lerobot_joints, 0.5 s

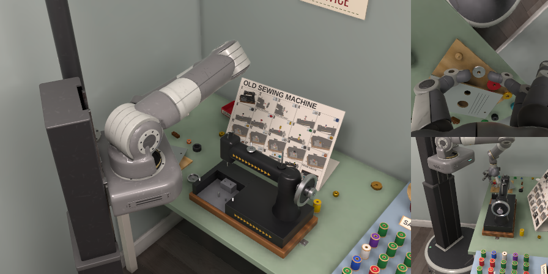R joints -26 81 52 123 -121 63 -27, 143 382 26, 0 0 -100, -94 35 0, 33, tips 0 -29 158, 30 124 157, 0 27 160, -30 125 157. Torso joints 863. Base. Camera -83 -1069 1321, 24 75 -62, 95 -32 -2
{"j1.pos": -25.5, "j2.pos": 81.3, "j3.pos": 52.3, "j4.pos": 123.0, "j5.pos": -121.2, "j6.pos": 62.8, "j7.pos": -26.7, "grip.pos": 22, "thumb_x.pos": 0.0, "thumb_y.pos": -29.4, "thumb_z.pos": 158.4, "index_x.pos": 30.3, "index_y.pos": 124.3, "index_z.pos": 157.3, "middle_x.pos": 0.0, "middle_y.pos": 27.1, "middle_z.pos": 160.2, "ring_x.pos": -30.3, "ring_y.pos": 124.6, "ring_z.pos": 156.7, "t1.pos": 862.6, "forward.pos": 0.0, "left.pos": 0.0, "turn_left.pos": 0.0}

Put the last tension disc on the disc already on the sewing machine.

{"j1.pos": -25.6, "j2.pos": 81.5, "j3.pos": 51.9, "j4.pos": 122.7, "j5.pos": -121.6, "j6.pos": 62.6, "j7.pos": -26.5, "grip.pos": 14, "thumb_x.pos": 0.0, "thumb_y.pos": -22.4, "thumb_z.pos": 158.4, "index_x.pos": 30.3, "index_y.pos": 124.0, "index_z.pos": 157.6, "middle_x.pos": 0.0, "middle_y.pos": 22.1, "middle_z.pos": 160.2, "ring_x.pos": -30.3, "ring_y.pos": 124.4, "ring_z.pos": 157.0, "t1.pos": 862.6, "forward.pos": 0.2, "left.pos": 0.0, "turn_left.pos": 0.0}
